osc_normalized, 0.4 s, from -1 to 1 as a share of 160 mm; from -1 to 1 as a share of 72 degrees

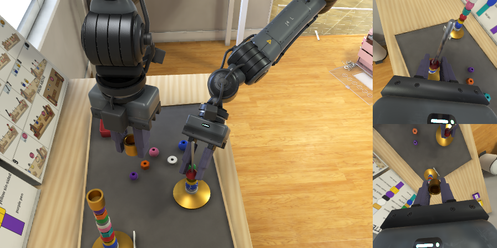R 572 -212 285, 0 0 -100, 67 74 0, 29. L 536 -82 96, 51 -60 -61, -77 -64 0, 28. Base. Camera 973 -292 738, -64 29 -71, 41 91 0

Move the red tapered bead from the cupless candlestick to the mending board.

[0.000, 0.000, 0.000, 0.000, 0.000, 0.000, 1.00, 0.000, 0.000, 0.419, 0.000, 0.000, 0.000, 0.59, 0.000, 0.000, 0.000]
